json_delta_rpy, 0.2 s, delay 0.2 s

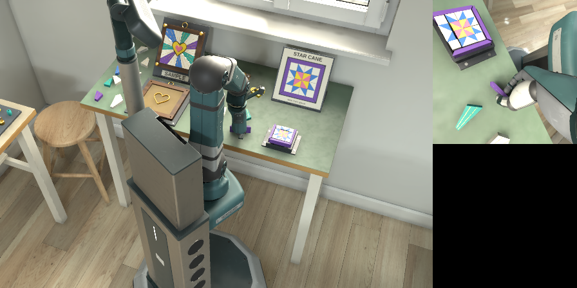R 334 151 810, 39 46 -80, -52 -61 -60, 0, tips 22 44 121, 18 61 109, 5 40 64. Base. Camera -520 -737 2108, 42 51 -75, 76 -64 0

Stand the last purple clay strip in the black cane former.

{"arm": {"position": {"x": 1.2, "y": -1.2, "z": 21.3}, "rotation": {"roll": 0.0, "pitch": 0.0, "yaw": 2.1}}}
